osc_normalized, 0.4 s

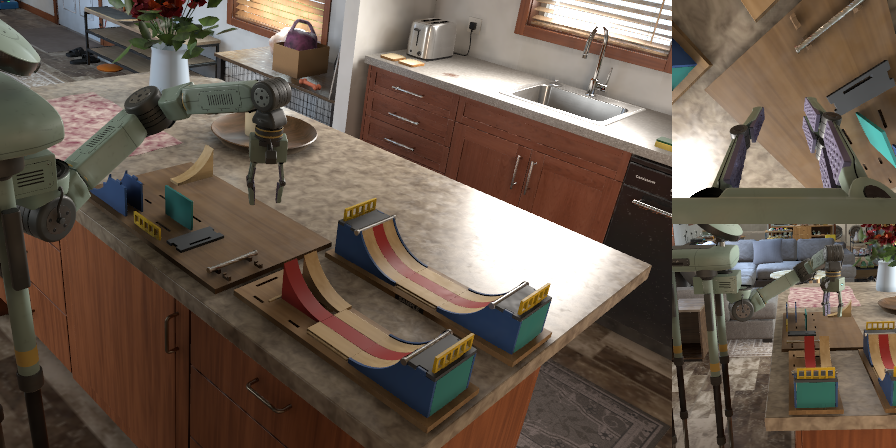R 646 -267 139, 1 0 -100, -81 59 0, 50. Base. Camera -341 -1360 837, 67 58 -46, 69 -71 10

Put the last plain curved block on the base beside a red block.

[0.122, 0.580, -0.016, -0.001, -0.005, -0.359, 0.16, 0.000, 0.000, 0.000]
